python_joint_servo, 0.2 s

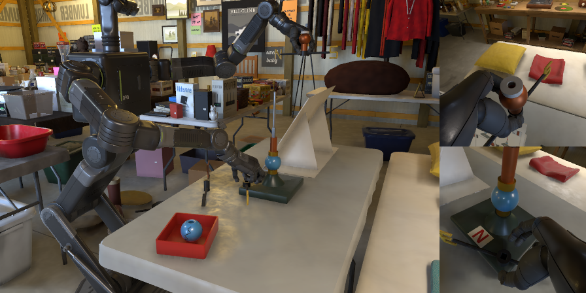R joints 68 31 -89 86 -122 35 -124, 536 -11 60, -13 42 -90, 96 29 0, 53, tips 15 13 125, 24 81 126, 6 80 126, -10 40 66, -22 39 59. L joints 92 28 -36 63 46 -90 58, 672 261 487, 27 -45 -85, -86 -51 0, 20, tips 15 -28 124, 24 -63 125, 6 -64 126, -10 -43 56, -22 -42 51. Torso joints 314. Base. Camera 870 -1120 510, -35 90 -27, 93 36 -1
right.servo_j([1.189, 0.534, -1.547, 1.497, -2.124, 0.612, -2.162])
right.gripper.move(0.053)
right.move_thumb(0.015, 0.013, 0.125)
right.move_index(0.024, 0.081, 0.126)
right.move_middle(0.006, 0.080, 0.126)
right.move_ring(-0.010, 0.040, 0.066)
right.move_little(-0.022, 0.039, 0.059)
left.servo_j([1.609, 0.493, -0.635, 1.098, 0.805, -1.573, 1.004])
left.gripper.move(0.020)
left.move_thumb(0.015, -0.028, 0.124)
left.move_index(0.024, -0.063, 0.125)
left.move_middle(0.006, -0.064, 0.126)
left.move_ring(-0.010, -0.043, 0.056)
left.move_little(-0.022, -0.042, 0.051)
torso.move(0.314)
base.move(0.000, 0.000, 0.000)

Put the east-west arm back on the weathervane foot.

right.servo_j([1.172, 0.516, -1.555, 1.473, -2.128, 0.592, -2.176])
right.gripper.move(0.031)
right.move_thumb(0.015, 0.024, 0.125)
right.move_index(0.024, 0.069, 0.126)
right.move_middle(0.006, 0.067, 0.126)
left.servo_j([1.610, 0.493, -0.635, 1.097, 0.805, -1.573, 1.004])
left.gripper.move(0.005)
left.move_thumb(0.018, -0.050, 0.117)
left.move_index(0.022, -0.052, 0.121)
left.move_middle(0.006, -0.054, 0.121)
left.move_ring(-0.011, -0.043, 0.056)
